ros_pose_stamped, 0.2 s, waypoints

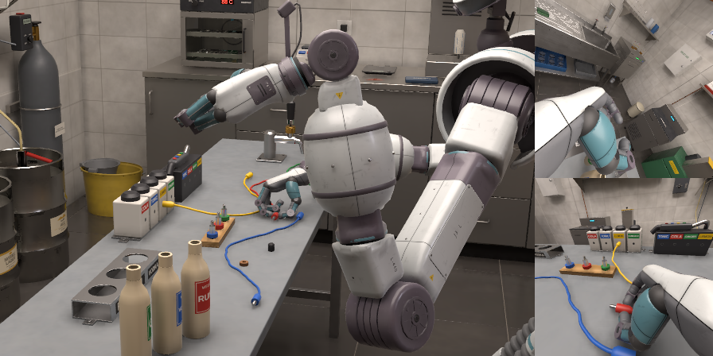R 741 -213 800, -11 55 -83, 98 21 1, 4, tips 25 39 133, 27 73 136, 9 55 92. L 477 661 1304, 90 -20 -39, -10 -96 27, 20, tips 24 -30 133, 25 -87 135, 9 -54 93. Base. Camera -229 1807 1586, 42 -86 -28, -89 -45 1
right_pose: {position: {x: 0.7408, y: -0.2127, z: 0.7997}, orientation: {x: -0.600, y: -0.744, z: -0.189, w: 0.226}}
right_gripper: {position: 0.0043}
right_thumb: {thumb_x: 0.0251, thumb_y: 0.0393, thumb_z: 0.1331}
right_index: {index_x: 0.0268, index_y: 0.0733, index_z: 0.1356}
right_middle: {middle_x: 0.0087, middle_y: 0.0545, middle_z: 0.0924}
left_pose: {position: {x: 0.4770, y: 0.6611, z: 1.3039}, orientation: {x: 0.834, y: 0.033, z: 0.532, w: 0.143}}
left_gripper: {position: 0.0201}
left_thumb: {thumb_x: 0.0240, thumb_y: -0.0300, thumb_z: 0.1333}
left_index: {index_x: 0.0252, index_y: -0.0866, index_z: 0.1352}
left_middle: {middle_x: 0.0086, middle_y: -0.0544, middle_z: 0.0928}
base: {forward: 0.0000, left: 0.0000, turn_left: 0.000}

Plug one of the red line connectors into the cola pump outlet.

right_pose: {position: {x: 0.7417, y: -0.2123, z: 0.7987}, orientation: {x: -0.599, y: -0.745, z: -0.188, w: 0.225}}
right_gripper: {position: 0.0000}
right_thumb: {thumb_x: 0.0271, thumb_y: 0.0602, thumb_z: 0.1221}
right_index: {index_x: 0.0318, index_y: 0.0523, index_z: 0.1226}
right_middle: {middle_x: 0.0087, middle_y: 0.0535, middle_z: 0.0887}
left_pose: {position: {x: 0.4776, y: 0.6610, z: 1.3038}, orientation: {x: 0.834, y: 0.033, z: 0.531, w: 0.143}}
left_gripper: {position: 0.0200}
left_thumb: {thumb_x: 0.0239, thumb_y: -0.0299, thumb_z: 0.1333}
left_index: {index_x: 0.0252, index_y: -0.0868, index_z: 0.1353}
left_middle: {middle_x: 0.0081, middle_y: -0.0541, middle_z: 0.0936}
